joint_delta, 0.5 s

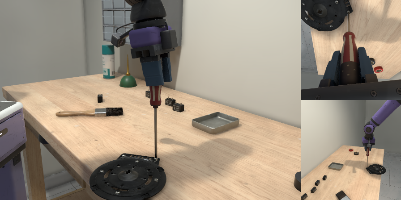R joints 1 27 24 114 -32 36 -114, 780 85 202, 18 -7 -98, 37 93 0, 27. Camera 836 -494 331, -12 95 -29, 99 13 1

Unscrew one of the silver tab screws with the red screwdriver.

R413493402473567566804490
